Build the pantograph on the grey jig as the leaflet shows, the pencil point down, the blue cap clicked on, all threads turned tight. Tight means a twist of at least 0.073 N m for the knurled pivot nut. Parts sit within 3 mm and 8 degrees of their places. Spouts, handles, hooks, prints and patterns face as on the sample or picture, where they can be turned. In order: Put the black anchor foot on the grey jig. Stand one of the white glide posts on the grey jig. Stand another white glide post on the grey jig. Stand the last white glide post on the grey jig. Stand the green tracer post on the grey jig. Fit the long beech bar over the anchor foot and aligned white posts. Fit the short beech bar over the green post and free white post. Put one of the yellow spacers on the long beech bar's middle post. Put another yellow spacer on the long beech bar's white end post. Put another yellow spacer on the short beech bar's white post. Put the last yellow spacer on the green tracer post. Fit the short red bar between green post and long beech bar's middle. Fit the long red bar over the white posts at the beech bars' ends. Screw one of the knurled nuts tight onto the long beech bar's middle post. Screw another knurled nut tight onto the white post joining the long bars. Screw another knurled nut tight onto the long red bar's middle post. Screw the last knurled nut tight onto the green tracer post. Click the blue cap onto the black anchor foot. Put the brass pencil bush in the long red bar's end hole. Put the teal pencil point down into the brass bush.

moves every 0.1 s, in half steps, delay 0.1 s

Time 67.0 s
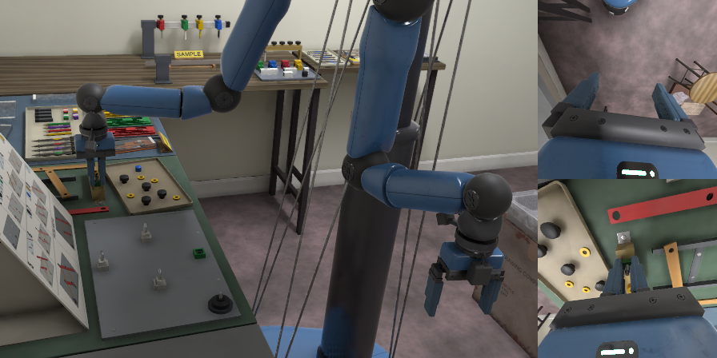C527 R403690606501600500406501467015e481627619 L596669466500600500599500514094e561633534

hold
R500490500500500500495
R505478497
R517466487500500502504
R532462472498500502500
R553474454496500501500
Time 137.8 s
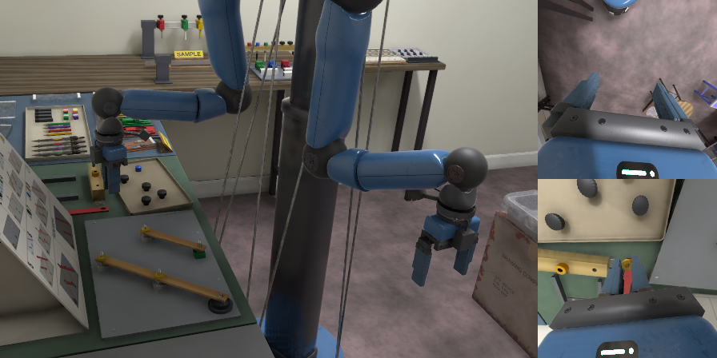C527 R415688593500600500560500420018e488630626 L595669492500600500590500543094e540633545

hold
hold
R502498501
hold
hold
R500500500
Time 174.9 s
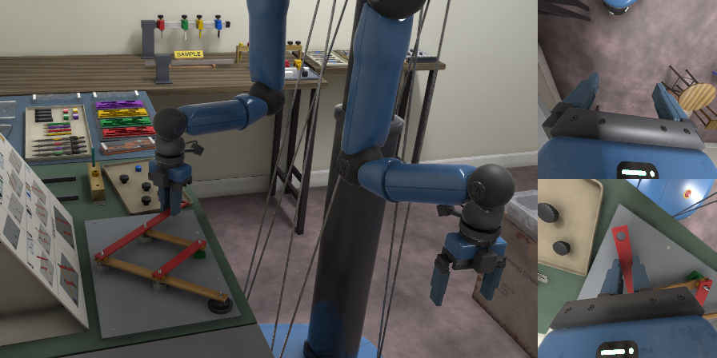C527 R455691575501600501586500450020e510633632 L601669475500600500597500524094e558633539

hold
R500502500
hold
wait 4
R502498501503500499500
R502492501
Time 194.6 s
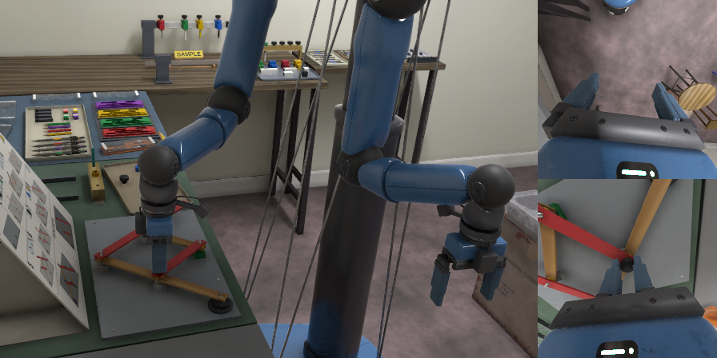C527 R457686511500600500508500400024e487623585 L601669475500600500597500524094e558633539

R499500502500600500500
R500500500500600500500
R500498500500600500500
R500498500500602500500
R502500501502602501500
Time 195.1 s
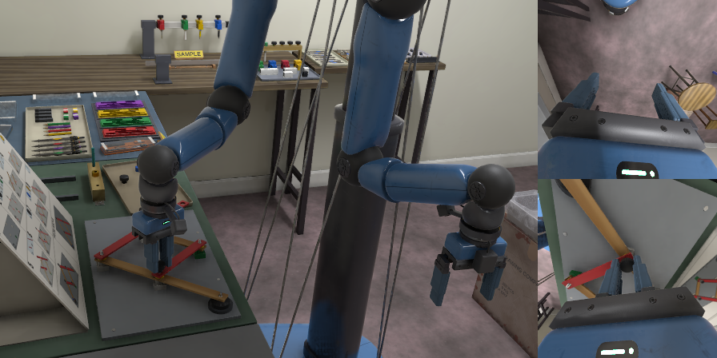C527 R457686511500600500422500437024e486624585 L601669475500600500597500524094e558633539

R499500502502600501500
R499498502500592500500
R499498502500558500500
hold
hold
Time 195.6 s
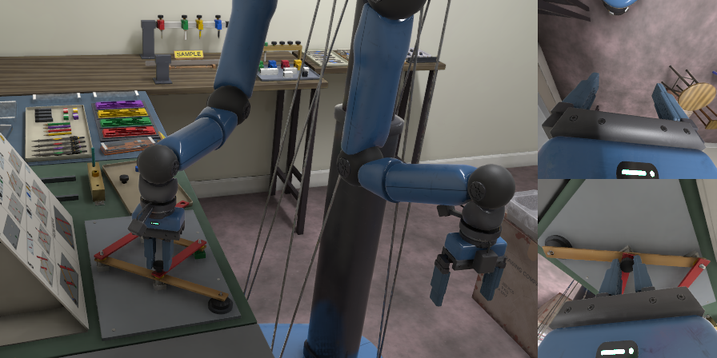C527 R457686511501600500401501515024e486624585 L601669475500600500597500524094e558633539

R500500500
R500500500500502500510
R500498500500502500507
hold
hold
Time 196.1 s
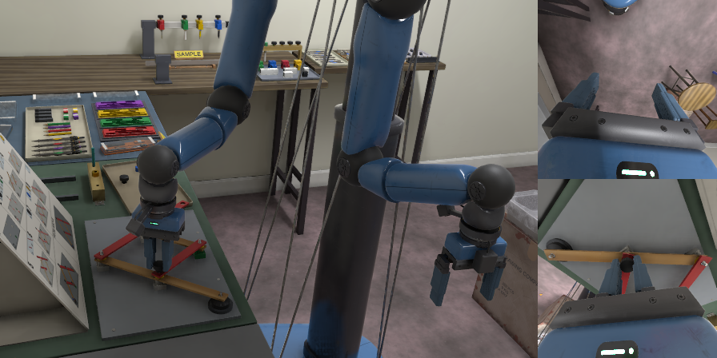C527 R457686511501600500401501517024e486623585 L601669475500600500597500524094e558633539

R502500501500492500500
R502500501500452500500
R500500500500412500500
R500500500500396500500
R500500500500392500500
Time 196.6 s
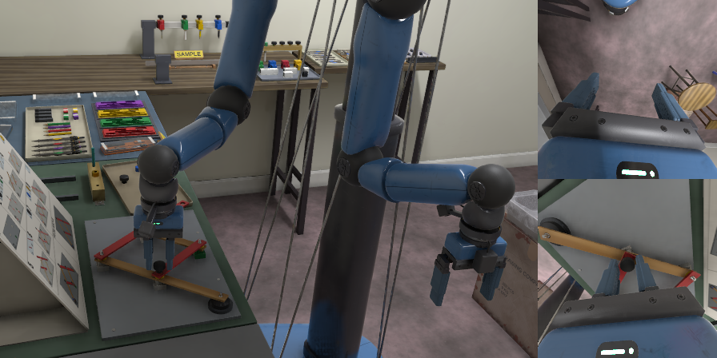C527 R457686511500600500402500481031e486623585 L601669475500600500597500524094e558633539

R500500500500392500500
R500500500500392500500
R500498500500390500500
R500498500500392500500
R500500500500392500500
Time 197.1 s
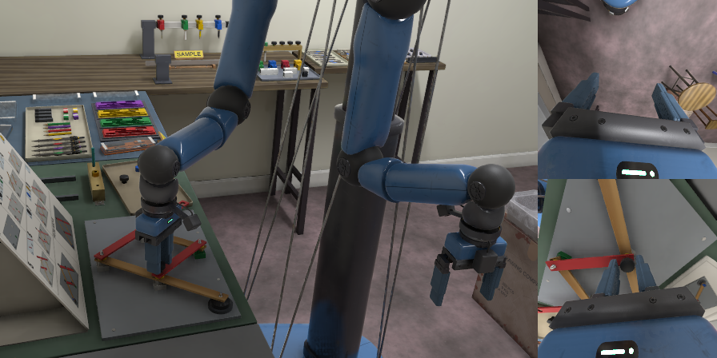C527 R457686511500600500467500406031e487623585 L601669475500600500597500524094e558633539

R499500502500392500500
R499500502500392500500
R500500500500392500500
R500500500501392498500
R500498500501392498500
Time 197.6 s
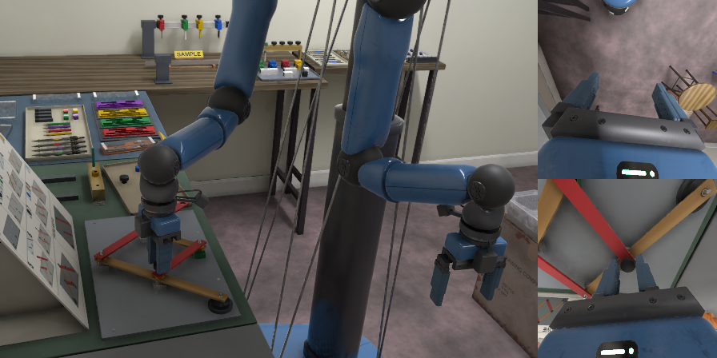C527 R457686511500600500565500424031e487624585 L601669475500600500597500524094e558633539

R500498500500392500500
R500500500500392500500
R502500501500392500500
R500500500500392500500
R500500500500392500500
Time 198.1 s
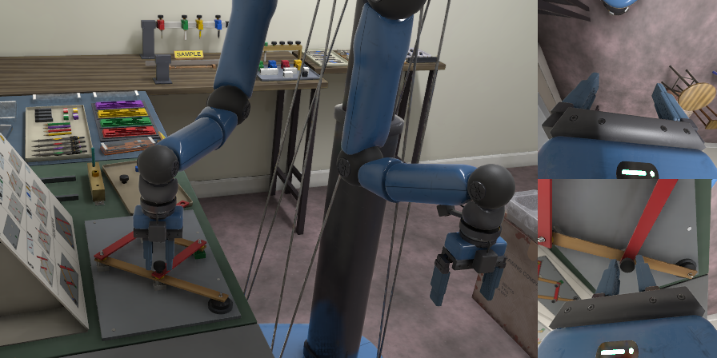C527 R457686511500600500598500518031e486623585 L601669475500600500597500524094e558633539

R500498500500392500500
R500498500500390500500
R500500500500390500500
R500500500498392499500
R500500500498392499500
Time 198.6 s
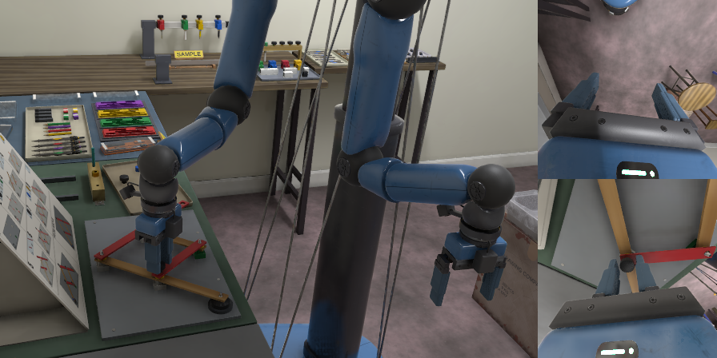C527 R457686511500600500533500594031e486623585 L601669475500600500597500524094e558633539

R500500500500392500500
R500500500500392500500
R500498500500392500500
R502500501500400500500
R502500501500438500500
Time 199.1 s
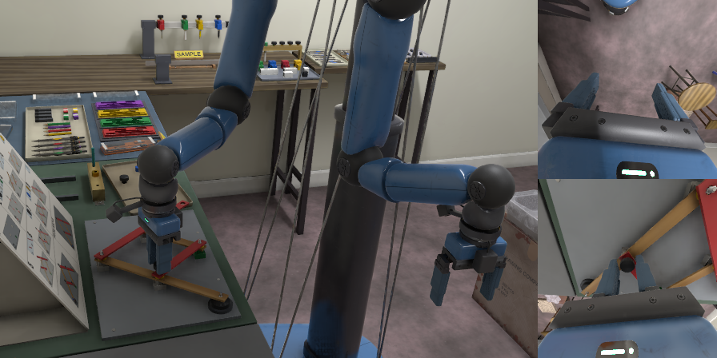C527 R457686511500600500435500576031e486623585 L601669475500600500597500524094e558633539

hold
hold
R500500500500500500500
hold
R500498500500508500489
R500498500500546500500
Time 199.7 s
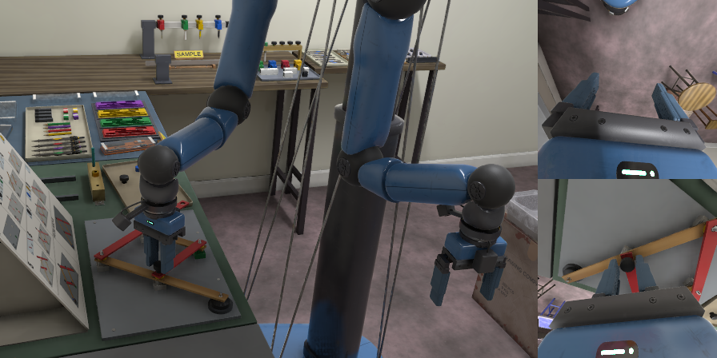C527 R458686511500600500417500556031e487623585 L601669475500600500597500524094e558633539

R500500500500588500500
R500500500500606500500
R500500500500608500500
R500500500500608500500
R499500502500608500494
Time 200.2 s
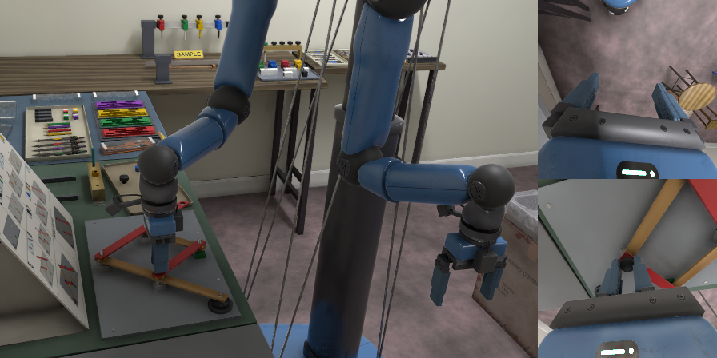C527 R458686511501600500479500598024e486623585 L601669475500600500597500524094e558633539

R499500502500608500500
R499500502502608501500
R500500500502608501500
R500500500502608501500
R500500500500608500500
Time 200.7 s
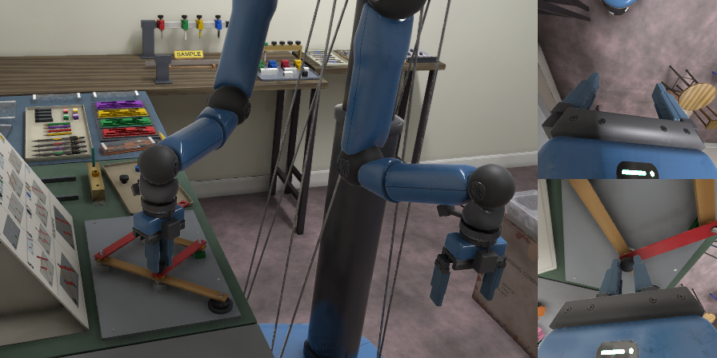C527 R458686511500600500574500567023e487624585 L601669475500600500597500524094e558633539

R499500502500608500500
R499500502500608500500
R500500500500610500500
R500500500500610500500
R500500500500608500500
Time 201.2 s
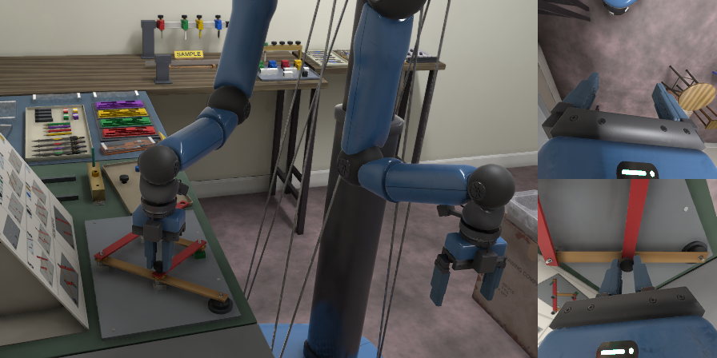C527 R457686511500600500595500469023e487624585 L601669475500600500597500524094e558633539

R500500500500608500500
R502500501500608500500
R502500501500608500500
R500500500500608500500
R499500502500608500500
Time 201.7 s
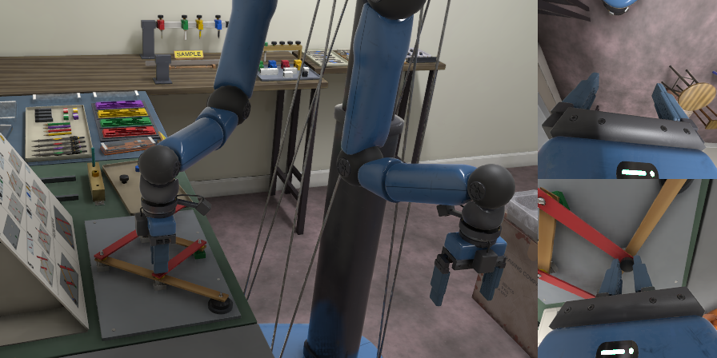C527 R457686511500600500521500402023e487623585 L601669475500600500597500524094e558633539

R499500502498608499500
R500500500500608500500
R500500500500608500500
R500500500500608500500
R500500500500608500500
